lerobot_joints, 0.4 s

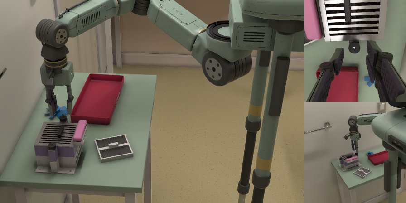R joints 45 108 -88 102 108 -88 149, 715 72 865, 0 0 -100, 100 -3 0, 38. Torso joints 581. Base. Camera 328 1284 1690, 8 -84 -54, -100 -9 0
{"j1.pos": 44.7, "j2.pos": 108.2, "j3.pos": -88.1, "j4.pos": 102.5, "j5.pos": 108.2, "j6.pos": -87.7, "j7.pos": 149.3, "grip.pos": 32, "t1.pos": 580.9, "forward.pos": 0.0, "left.pos": 0.0, "turn_left.pos": 0.0}

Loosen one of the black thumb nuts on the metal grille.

{"j1.pos": 45.0, "j2.pos": 108.9, "j3.pos": -90.4, "j4.pos": 103.6, "j5.pos": 108.2, "j6.pos": -85.1, "j7.pos": 162.1, "grip.pos": 32, "t1.pos": 580.3, "forward.pos": 0.0, "left.pos": 0.0, "turn_left.pos": 0.0}
